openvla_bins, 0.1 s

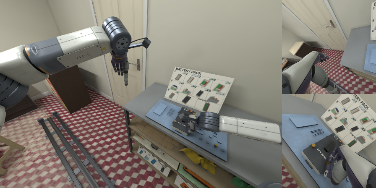R 300 216 588, -1 82 57, 32 -54 78, 3, tips 17 34 106, 18 58 108, 7 45 63, -10 42 56, -22 42 51. L -83 -84 489, 0 81 58, 23 57 -79, 96, tips 15 12 123, 21 -106 124, 4 -106 125, -13 -107 122, -28 -104 102. Base. Camera 558, 0 -81 -58

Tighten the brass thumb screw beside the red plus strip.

128 129 128 129 163 153 0 128 128 128 128 128 128 128 128 128 128 128 128 128 128 128 128 128 128 128 128 128 255 128 128 128 128 128 128 128 128 128 128 128 128 128 128 128 128 128 128
